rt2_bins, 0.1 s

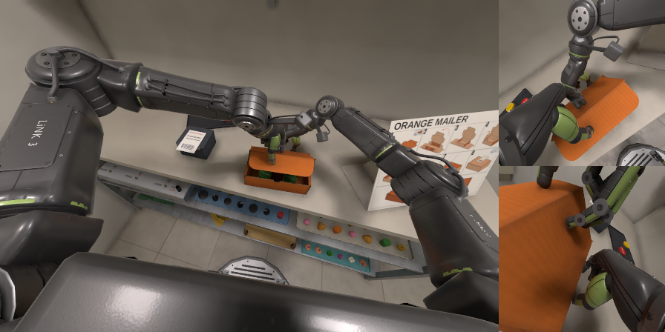R 554 -63 916, 1 0 -100, 4 100 0, 29, tips 15 16 124, 15 77 125, 6 43 74, -10 40 67, -21 39 60. L 441 -25 1015, -17 -17 -97, -96 26 12, 46, tips 15 -16 124, 24 -77 125, 6 -77 125, -10 -40 66, -21 -39 59. Base. Head 8 54. Camera 97 10 1412, 59 8 -81, 14 -99 0

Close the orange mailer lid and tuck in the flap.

0 128 128 128 128 128 128 177 128 128 128 128 128 128 128 128 128 128 128 128 128 128 128 127 128 126 126 119 126 136 128 128 128 128 128 128 128 128 128 128 128 128 128 128 128 128 128 128 128 128
